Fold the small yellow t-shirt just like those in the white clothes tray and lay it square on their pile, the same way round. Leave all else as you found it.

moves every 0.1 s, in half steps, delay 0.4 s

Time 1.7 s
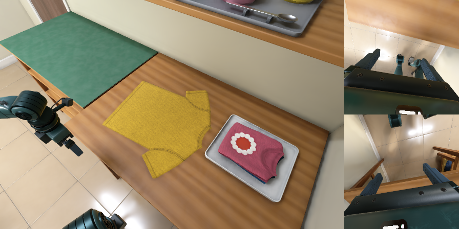C553 R463644249500600500420500560110e504602186 L409643317499600500580500440110e334597313

hold
R510494506504500498500
R525482517507500495500
R540472527512500491500
R547466534514500487500
R553462537517500487500
R559456541520500486500
R566452545521500484500
R569450549522500482500
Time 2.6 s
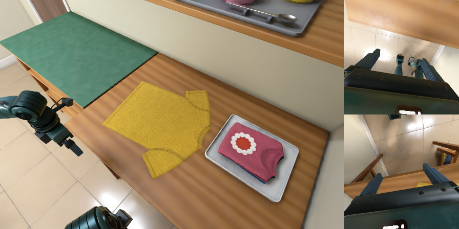C553 R470639254506600508420500560110e504600185 L409643317499600500580500440110e334597313

R572446551523500483500
R574444552524500482500
R577444551524502482500e496482500
R576444553524500482500
R574442552524500482500
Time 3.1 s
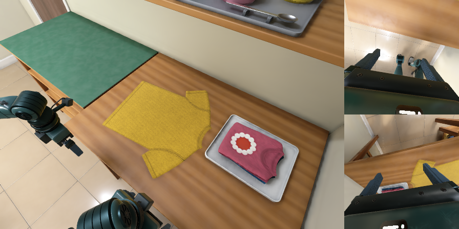C553 R488626266519595526420500560110e503597184 L409643317499600500580500440110e334597313

R572444551524500482500
R569446549524500482500
R565448544523500483500
R559452541520500486500
R554456538519500488500
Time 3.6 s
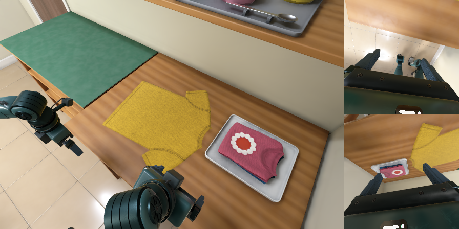C553 R508611280534583545420500560110e502593185 L409643317499600500580500440110e334597313

R547462534517500487500
R541468528514500487500
R528480520509502492500
R511492509
hold
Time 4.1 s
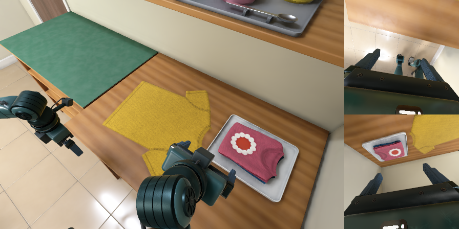C553 R523599290544568558420500560110e501592189 L409643317499600500580500440110e334597313

hold
R500500500
hold
R498500499 B501500500
R498500496 B502501500
R500500493 B503502500
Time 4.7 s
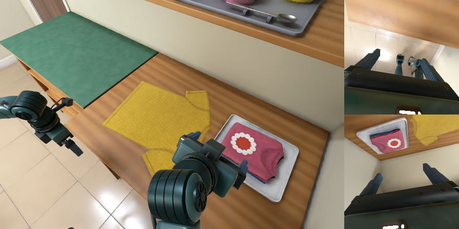C553 R527596292547564561421500561110e500592190 L409643317499600499580500440110e334597313

R499500490 B504502500
R497500489 B505502500
R498500487 B506503500
R497500485 B507503500
R497500482 B508504500
R498500480 B509504500
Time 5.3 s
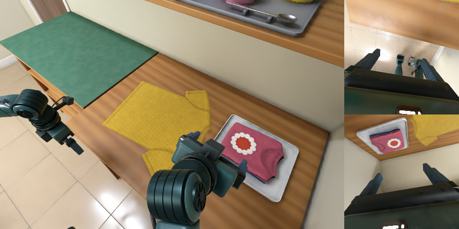C553 R527596292547564561421500561110e501592190 L409643319499600500580500440110e335597315

R496500479 B510505500
R494500478 B510505500
R496500475 B511505500
R494500474 B512505500
R494500474 B513506500
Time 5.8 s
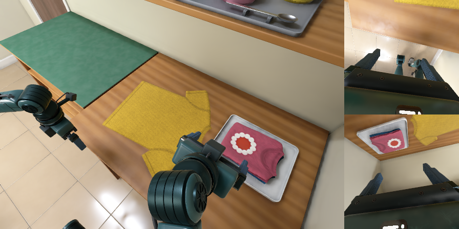C553 R527596292547564561420500561110e504593190 L410643324499600499580500440110e336597319

R494500474 B513506500
R495500469 B514506500
R495500469 B514507500
R495500469 B514507500
R493500468 B515507500
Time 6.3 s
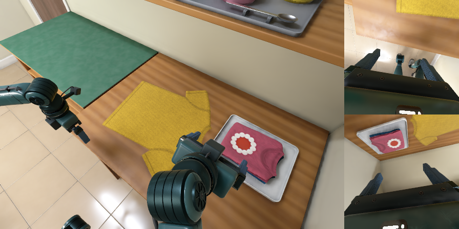C553 R527596292547564561421501561110e507594191 L412643331499600499580500440110e337597326

R494500467 B516507500
R494502467 B516507500
R492500466 B515507500
R493500464 B515508500
R495500465 B516508500
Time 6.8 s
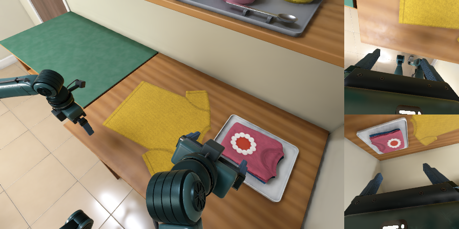C553 R527596292547564561421501561110e509595192 L414643339499600499580500440110e339597335

R493500468 B516507500
R493500468 B516507500
R495500465 B516507500
R494500467 B515507500
R493502468 B515507500
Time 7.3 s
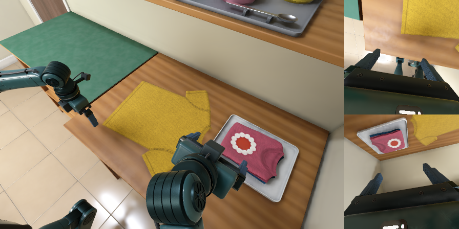C553 R527596292547564561420501561110e511597193 L415643349499600499580500440110e341597344

R494500467501500503500 B515507500
R495500469 B515507500
R494500471500498500500 B514507500
R494500471 B513506500
R495498472500500500500 B512506500
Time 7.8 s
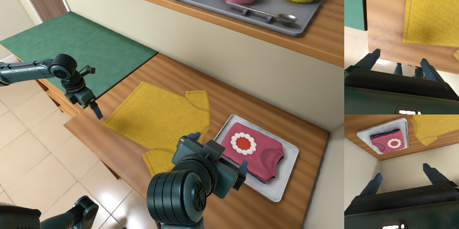C553 R527596292547564561421500561110e513599194 L417643357499600499580500440110e343597353

R497500473 B512506500
R495500476 B512505500
R494500478 B511505500
R496500479 B510505500
R496500479 B509504500
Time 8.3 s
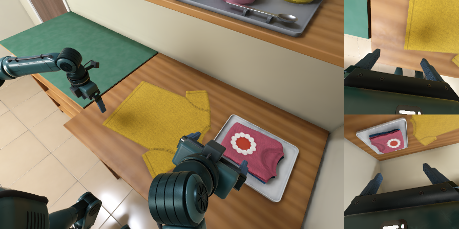C553 R527596292546564561420500560110e513601195 L419643365499600499580500440110e345597360

R497500482 B508503500
R498502483 B507503500
R496500486 B506503500
R497500489 B505503500
R499500490 B504502500
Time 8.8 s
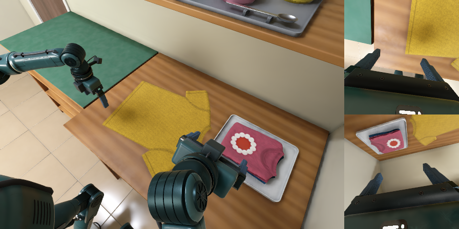C553 R527596292546564561420500560110e513602196 L420643371499600499580500440110e346597366

R500500493 B504502500
hold
R499500497
R499500497
hold
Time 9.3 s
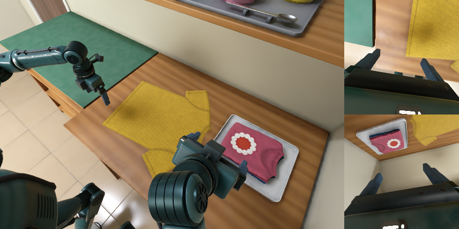C553 R527596292546564561420500560110e513603197 L421643373499600500580500440110e346597369

hold
R495510501500506504497 L501502498500506500497
R489518503498510508494 L502506497500512500494
R483524506497514510500 L502508497500516500500
R483528506499516511496 L500508496500516500496
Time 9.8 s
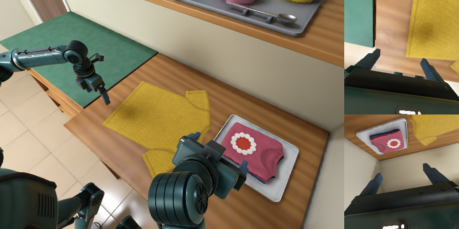C553 R527596292546564561420500560110e513603196 L421643374499600499580500440110e346597369

R481532505498518512500 L501508494500518500500
R478534506497518514495 L502508492500520500495
R476534509497520514500 L502510492500522500500
R474538508497522514495 L501510494500524500495
R474542508496524516500 L501512494500524500500
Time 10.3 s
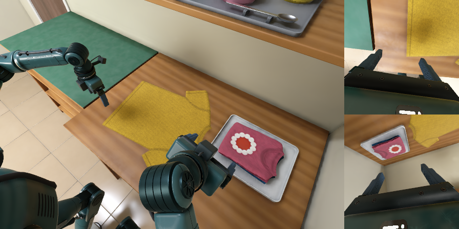C553 R523603293548570554429494570100e514602200 L421645373499600499571500429100e347598369

R472542509497524517494 L504512493500526500494
R470542508496524519500 L504512493500528500500
R470546508496526519495 L503512490500528500495
R467548509494528519500 L503514490500528500500
R466548511495526520494 L503514490500530500494
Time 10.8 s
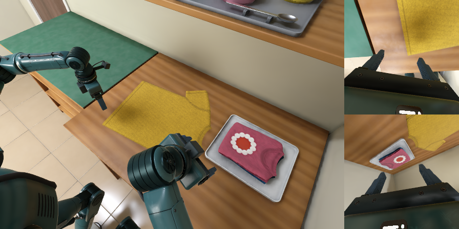C553 R517613295547578542446487583084e516601208 L422647371499600500553500415084e347600370

R466548511495526520500e502496536 L502514492501530498500e500500500
R466550511496528519494 L503514490501530498494
R464548511496528519500 L503512490500530500500
R464548511495528520494 L503514490500530500494
R465548510495528520500 L503514490500530500500
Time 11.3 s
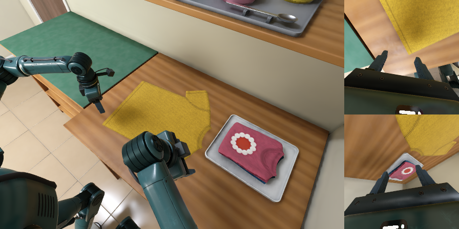C553 R508626298541587527471484594073e518601218 L423651368500600500529500404073e348602370

R465548510495528520494 L502514492500530500494
R466546511495526520500 L502512492500530500500
R466546511496526519495 L502512492500528500495
R466544511497526517500 L503512490500526500500
R468542512497524517495 L503514490500526500495
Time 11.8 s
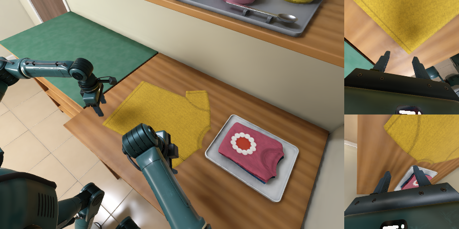C553 R498639301530594514500485599055e518603228 L423655366500600500501500400055e348604370

R469540510497524517500 L502512492500526500500
R470538508497522517496 L501510494500524500496
R473534507497520514500 L503510495500522500500
R474532508497520514497 L504510493500522500497
R476530509498518512500e498508512 L501510494500520500500e500496500
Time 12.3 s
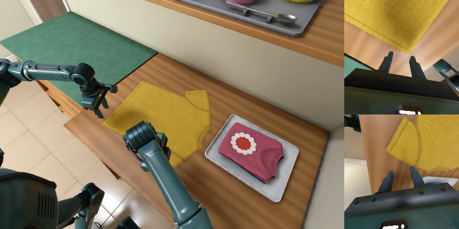C553 R490650304516599505525491596045e518607236 L424658363500600500476500403045e349606370

R479528509498516512497 L501508494500516500497
R482522508499514511500 L500506496500514500500
R484520504499512509500 L502506497500514500500
R489512503500508504500
hold
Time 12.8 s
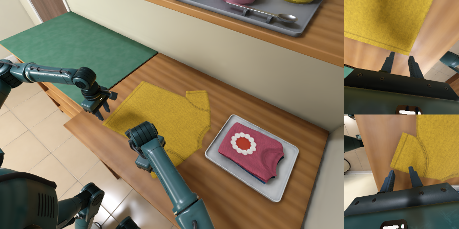C553 R483659306504600501543498590035e517611240 L424660362500600500458500409035e349606371

R500500500
hold
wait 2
R500506500 L501508498
R502514501 L502514497
R503520499 L503520495500502500500
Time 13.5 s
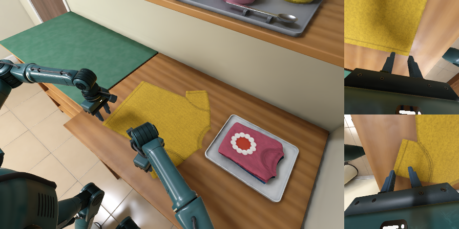C553 R481661307500600500548500588035e517613241 L425661361500600500452500412035e350607371

R501524498 L505524496
R501526498 L505526496
R503524499499498502500 L504524498
R501520498 L502520497
R501516498 L502518497503500499500
R500510500
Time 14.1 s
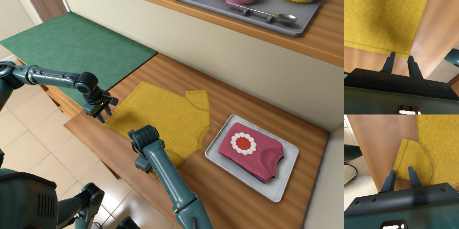C553 R481666306500600500548500588035e517615240 L425666360500600500452500412035e351609371

L503504499500500500500
R500500500 L502500501
hold
hold
R500502500 L500502500
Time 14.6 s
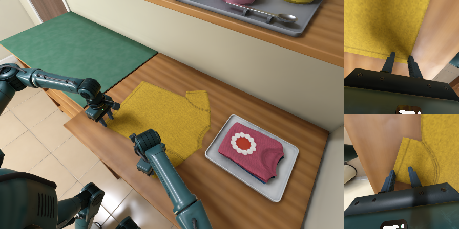C553 R481670306500600500547501588035e517617240 L426670360500600501452501412035e351611371

R500506500 L500504500
R500508500 L500506500
L500508500
R500508500 L500508500
L500506500
L500506500
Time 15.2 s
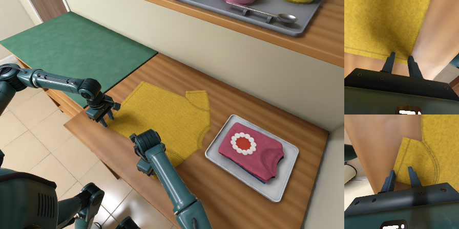C553 R481670306500600500547500588035e517617240 L426671360500600500452500412035e351611371

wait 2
R500506500500500500493 L500506500499500502493
hold
R500506500500500500490
L500506500500500500504
R500508500500500500509
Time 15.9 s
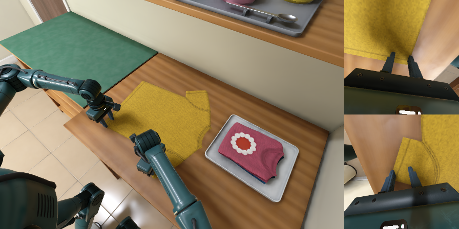C553 R481670306500600500547500588031e517617240 L426671360500600501452501412035e352611371

hold
R500506500
hold
R501506498500500500494 L500508500499500502496
hold
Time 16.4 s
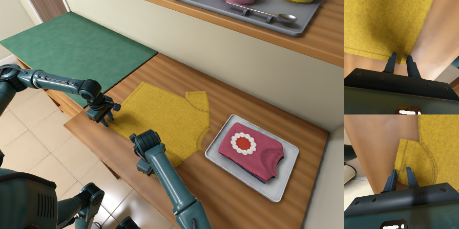C553 R481670306500600500547500588030e517617240 L426671360500600501452501412029e352611371

R500508500 L498506499
hold
R500508500500500500496 L498506499498500499495
R500506500
L500508500
L500508500499500502500
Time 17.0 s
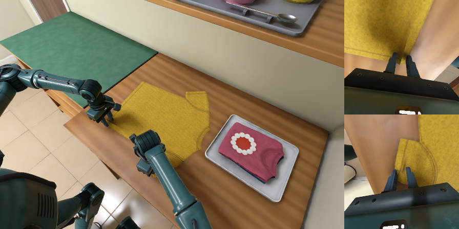C553 R481670306500600500547500588024e517617240 L426671360500600501452501412025e352611371

R500508500500500500495 L498506499499500502495
hold
hold
R500506500
R500506500500502500495 L498508499499500502495
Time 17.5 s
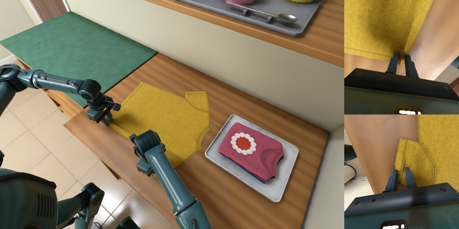C553 R481670306500600500547500588017e517617239 L426671360501600501452501412016e352611371

hold
hold
R502508501
R502508501499500502497 L500506500499500502497
R500506500499500502504 L500506500499500502497
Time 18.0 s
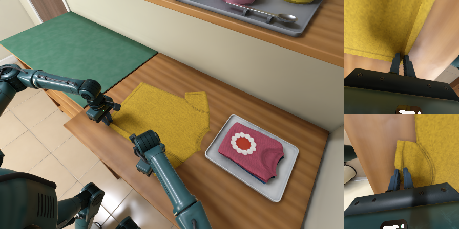C553 R481670306500600501548499588012e517617239 L426671360501600501452501412011e352611371

hold
R500508500 L498508499
R500508500498500499505 L498506499500500500497
hold
R500506500500500500508
hold
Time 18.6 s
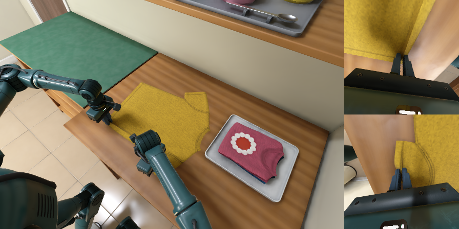C553 R481670306499600500548500588007e517617239 L426671360500600501452501412008e352611371

R500508500500500500490 L499508502
L499508502497500501490
hold
R500506500 L498506499
hold
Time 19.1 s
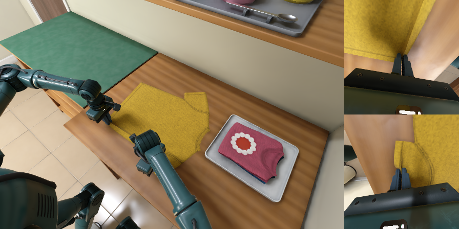C553 R481670306500600500548500588005e517617240 L426671360500600501452501412004e352611371

R500508500
hold
L500508500
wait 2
R497500498 L496502500499502502500
R493494496497502501500 L492496498
R490488494 L490490497499502502500
R488486493 L491486495
R486490492500502500500 L491490495
